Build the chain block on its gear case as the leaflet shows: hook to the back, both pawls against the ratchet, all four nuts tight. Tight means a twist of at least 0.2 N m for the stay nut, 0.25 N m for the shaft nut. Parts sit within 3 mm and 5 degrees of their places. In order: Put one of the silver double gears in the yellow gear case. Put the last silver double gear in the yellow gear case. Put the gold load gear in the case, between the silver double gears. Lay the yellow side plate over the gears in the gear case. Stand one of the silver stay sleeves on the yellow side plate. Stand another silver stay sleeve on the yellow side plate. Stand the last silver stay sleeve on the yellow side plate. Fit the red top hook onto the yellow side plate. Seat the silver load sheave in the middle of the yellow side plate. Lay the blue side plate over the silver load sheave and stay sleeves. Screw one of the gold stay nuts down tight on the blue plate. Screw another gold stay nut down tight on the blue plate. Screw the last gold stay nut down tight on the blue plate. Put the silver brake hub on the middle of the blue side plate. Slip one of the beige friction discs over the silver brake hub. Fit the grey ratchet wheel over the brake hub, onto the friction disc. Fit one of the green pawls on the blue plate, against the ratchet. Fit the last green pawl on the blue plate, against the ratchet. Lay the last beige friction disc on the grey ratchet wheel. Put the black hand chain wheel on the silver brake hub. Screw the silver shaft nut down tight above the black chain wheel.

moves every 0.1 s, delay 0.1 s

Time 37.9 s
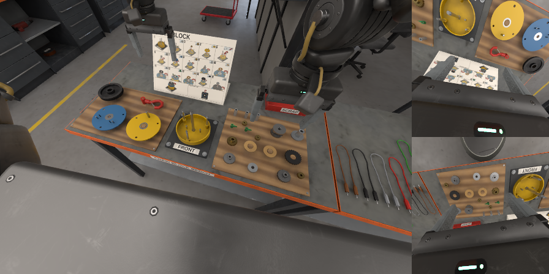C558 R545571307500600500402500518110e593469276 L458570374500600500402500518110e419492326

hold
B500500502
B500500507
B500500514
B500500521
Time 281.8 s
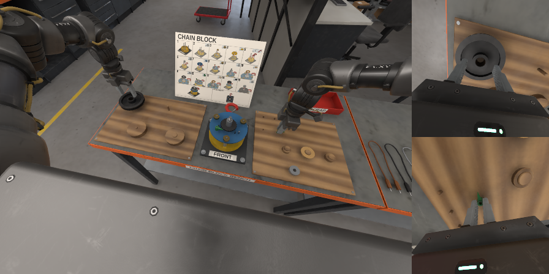C558 R587641347500600499479499402013e618537306 L402629392500600500598500479058e395537334

R492460498500488500500
R484452495500476500500e494462496
R472453491500464500500e487459498
R463460489500455500500e481463501
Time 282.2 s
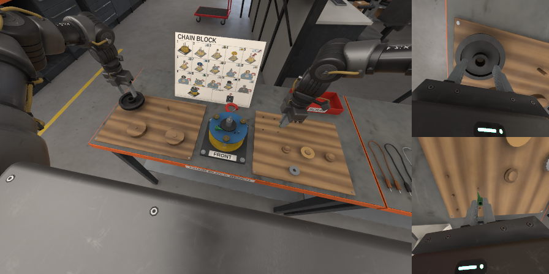C558 R583625346500600500501500400013e618528305 L402629392500600499598500479058e395538334

R458470487499450500500e477470504
R458477488499450500500e474475506
R457483487499449500500e472479507
R456486487500449500500e470482507
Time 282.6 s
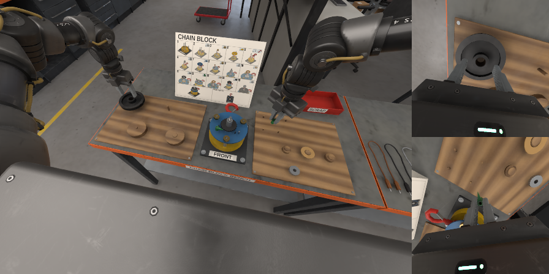C558 R567613341500600499563500422013e609515306 L402629392500600499598500479058e395537334

R453489486500449500500e467484508
R450492485500450500500e462486509
R449497485500455500500e461491510
R450501485500461501500e461495509
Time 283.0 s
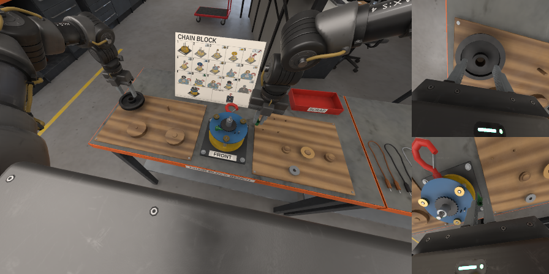C558 R545610334501600500599499488013e592507310 L402629392500600500598500479058e395538334

R461506489500473501500
R476509493500485500500
R489508496500494500500
hold
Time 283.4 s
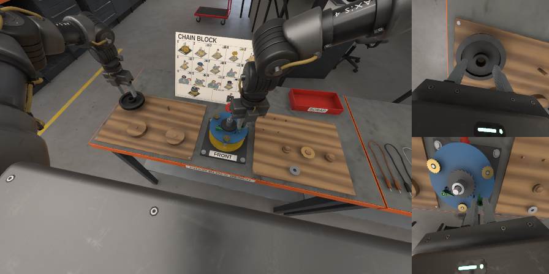C558 R534612331501600500599499514013e583507312 L402629392500600500598500479058e395537334

hold
hold
hold
R501503500
R501508501500499500500
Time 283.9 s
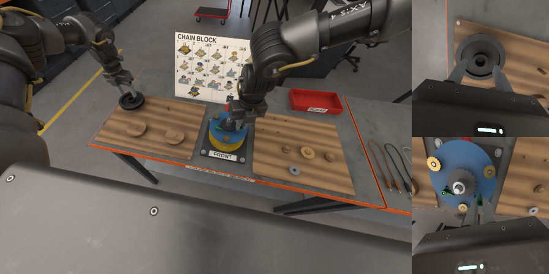C558 R534612331501600500599499515013e582508313 L402629392500600500598500479058e395537334

R501511501
R501511500
R501510499
R500509500
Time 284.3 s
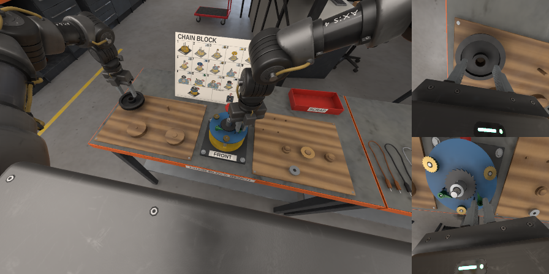C558 R534616331501600500599499515013e582511314 L402629392500600500598500479058e395537334

R500506500
hold
hold
hold
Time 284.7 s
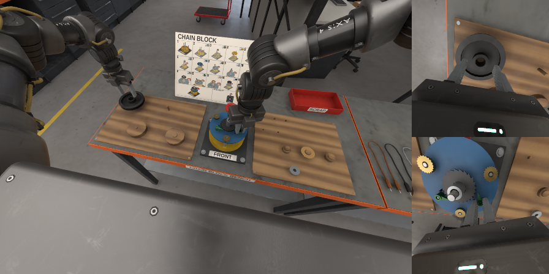C558 R534618331501600500599499515013e582513314 L402629392500600500598500479058e395537334

R500500500500500500510
R500500500500500500508
hold
hold
R502495499
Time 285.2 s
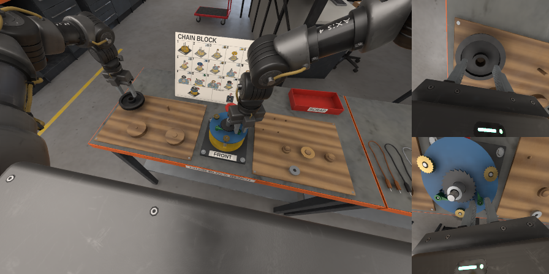C558 R534619331501600500599499515021e582513314 L402629392500600500598500479058e395537334

R505485499500498500500
R514479497500495500500
R528480495500491500500
R542488493500487500515e536485484
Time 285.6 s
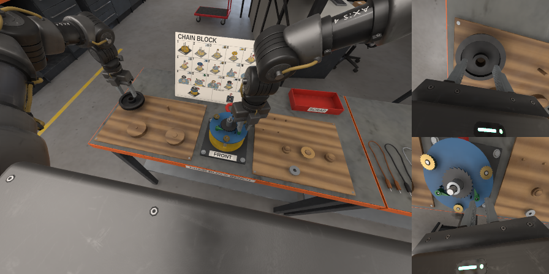C558 R540612330501600500598499522021e588508311 L402629392500600499598500479058e396537334

R550498492499484500500e540491483
R552506491499482500531e542500484
R549510491500480500500e546513486
R545512492500480500527e544516486
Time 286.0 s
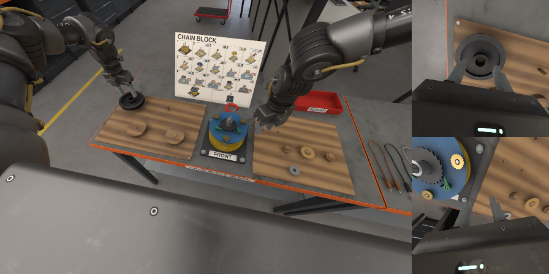C558 R559613327500600500590500545052e604508305 L402629392500600499598500479058e395537334

R543514493500480500500e542521486
R541515493500480500506e539522485
R541515493500480500500e539525483
R541516493500481499500e538525481
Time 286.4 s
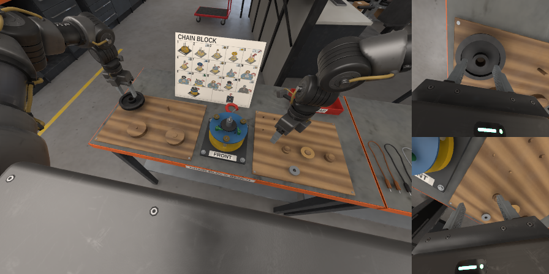C558 R574618325500600500576500565072e617514301 L402629392500600499598500479058e395538334

R542517493500481499500
R544519493500480500500e535525476
R546521492500480500500e535526473
R548523491500482500500e535530470
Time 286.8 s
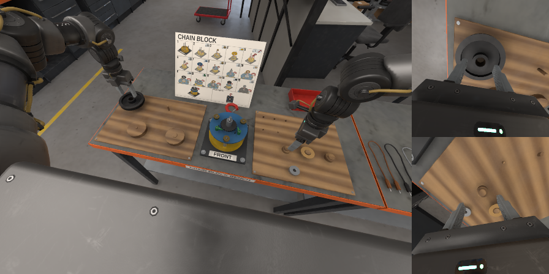C558 R591625322500600500556500583072e631523293 L402629392500600499598500479058e395538334

R546522492500485500500e527525473
R540519493500489499500
R528514496501493499500
R516508497e509511489
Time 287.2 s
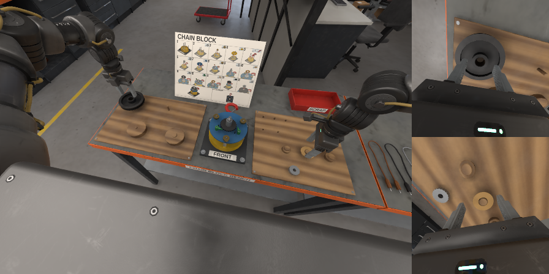C558 R608633320500600500539500592072e642533282 L402629392500600500598500479058e395537334

R507504498500499500500
hold
hold
hold
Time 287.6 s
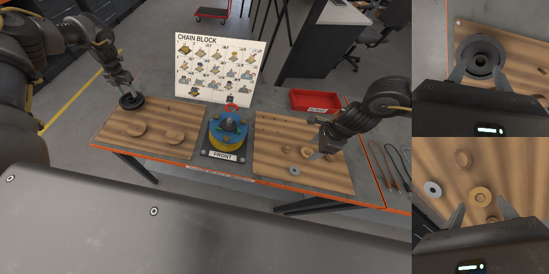C558 R611635319500600500538500593072e645536279 L402629392500600500598500479058e395538334

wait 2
R499506501
R499513501
R499515501
R500513500
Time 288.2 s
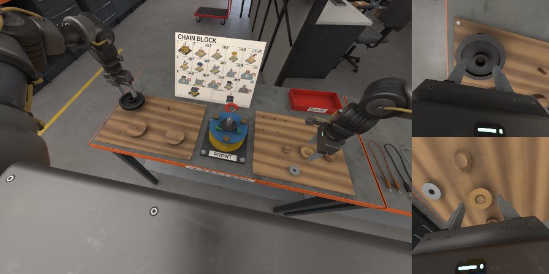C558 R611638319500600500538500593072e645538280 L402629392500600500598500479058e395538334

hold
R499503500
R499500500
R500500500500500500471
